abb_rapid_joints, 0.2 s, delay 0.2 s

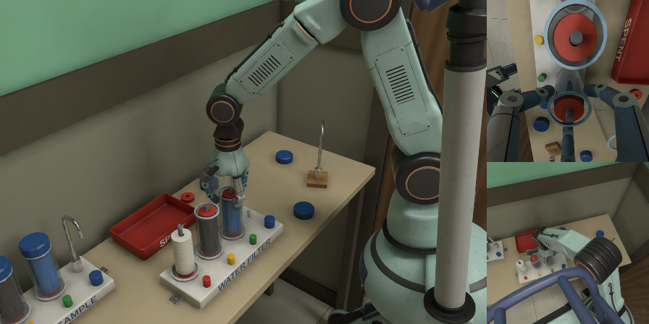R joints -8 9 118 -2 44 56, 380 56 957, -1 0 -100, 69 -73 0, 52, tips 0 -31 146, 30 18 146, -31 18 146. Torso joints 243. Base. Camera 66 868 1619, 27 -80 -54, -95 -31 -2
MoveAbsJ [-8.3,8.8,118.2,-2.0,44.2,56.2], vmax, fine, tool0;
g_MoveTo 51.7;
Set_thumb [0.0,-31.2,146.5];
Set_index [29.9,17.8,146.4];
Set_middle [-30.6,18.0,146.1];
Set_torso [243.4];
Set_base [0.0,0.0,0.0];

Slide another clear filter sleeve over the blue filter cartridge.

MoveAbsJ [-8.3,8.4,118.1,-2.1,44.6,55.8], vmax, fine, tool0;
g_MoveTo 71.9;
Set_thumb [0.0,-44.0,146.3];
Set_index [38.9,22.7,146.6];
Set_middle [-40.2,23.2,146.5];
